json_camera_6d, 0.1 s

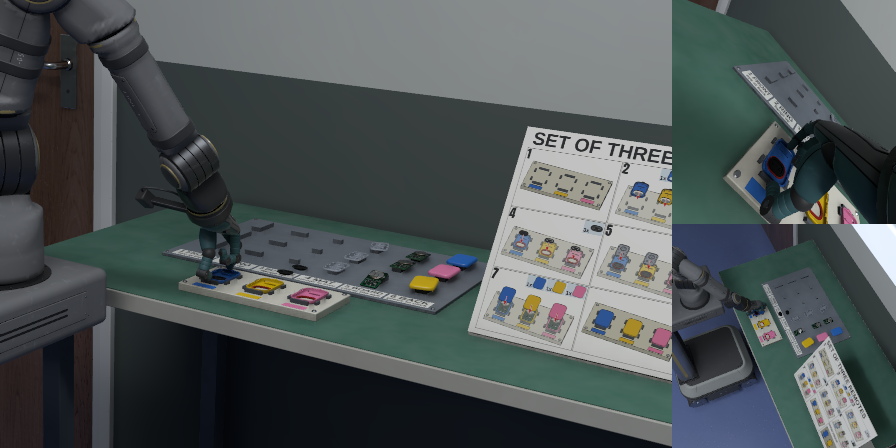R -170 76 1628, -6 97 25, 44 -20 87, 31, tips 13 9 91, 13 69 91, 6 37 62. Base. Camera 503, 6 -97 -25
{"arm": {"position": [-0.170, 0.076, 1.628], "rotation": [-0.894, -0.168, 0.416, 0.444, -0.197, 0.874], "gripper": 0.031, "thumb": [0.013, 0.009, 0.091], "index": [0.013, 0.069, 0.091], "middle": [0.006, 0.037, 0.062]}, "base": [0.000, 0.000, 0.000]}

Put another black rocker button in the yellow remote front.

{"arm": {"position": [-0.169, 0.068, 1.626], "rotation": [-0.894, -0.168, 0.416, 0.444, -0.197, 0.874], "gripper": 0.031, "thumb": [0.012, 0.009, 0.091], "index": [0.013, 0.069, 0.091], "middle": [0.006, 0.037, 0.062]}, "base": [0.000, 0.000, 0.000]}
